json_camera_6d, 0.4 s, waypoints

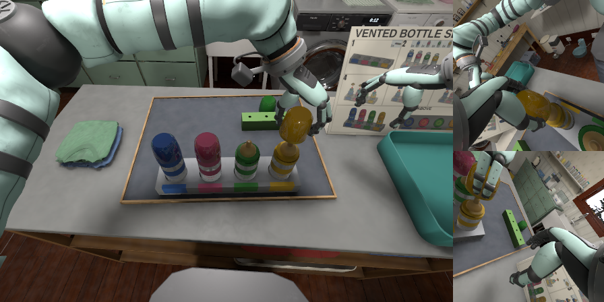R 307 -80 397, 1 59 81, -52 -69 51, 63, tips 12 2 104, 18 77 105, 3 77 105. L 134 -49 374, 1 59 81, -93 -28 22, 48, tips 13 -8 105, 18 -69 105, 3 -69 105. Base. Head 3 45. Camera 491, -1 -59 -81
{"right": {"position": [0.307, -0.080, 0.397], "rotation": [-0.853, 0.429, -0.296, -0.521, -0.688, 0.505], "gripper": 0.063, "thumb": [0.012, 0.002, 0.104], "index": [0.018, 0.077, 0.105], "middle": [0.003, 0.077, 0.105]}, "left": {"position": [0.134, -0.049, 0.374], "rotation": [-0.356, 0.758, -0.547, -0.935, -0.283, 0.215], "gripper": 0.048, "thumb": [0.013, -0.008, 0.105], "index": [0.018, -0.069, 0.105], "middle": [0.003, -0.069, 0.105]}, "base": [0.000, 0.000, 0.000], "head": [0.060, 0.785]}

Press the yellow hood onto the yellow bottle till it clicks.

{"right": {"position": [0.306, -0.080, 0.397], "rotation": [-0.853, 0.430, -0.296, -0.522, -0.688, 0.505], "gripper": 0.063, "thumb": [0.011, 0.001, 0.104], "index": [0.018, 0.076, 0.105], "middle": [0.003, 0.078, 0.105]}, "left": {"position": [0.136, -0.043, 0.377], "rotation": [-0.396, 0.746, -0.536, -0.918, -0.312, 0.245], "gripper": 0.034, "thumb": [0.013, -0.024, 0.103], "index": [0.018, -0.059, 0.104], "middle": [0.003, -0.063, 0.104]}, "base": [0.000, 0.000, 0.000], "head": [0.048, 0.779]}
